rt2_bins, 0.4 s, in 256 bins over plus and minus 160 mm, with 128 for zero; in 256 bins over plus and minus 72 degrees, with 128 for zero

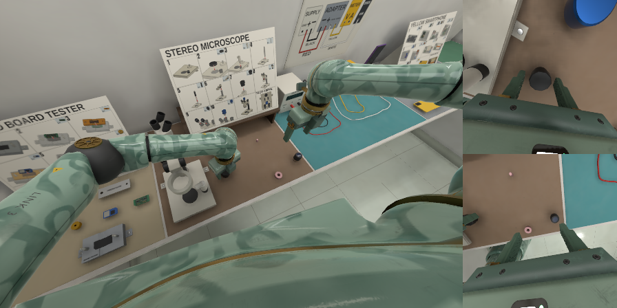R 399 -338 177, 0 0 -100, 13 -99 0, 77. L 397 -71 29, 2 1 -100, 39 -92 0, 58. Base. Camera 133 -19 605, 50 -15 -85, -28 -96 0

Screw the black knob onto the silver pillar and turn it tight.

0 128 128 128 128 128 128 77 128 128 127 128 128 128 254 128 128 128
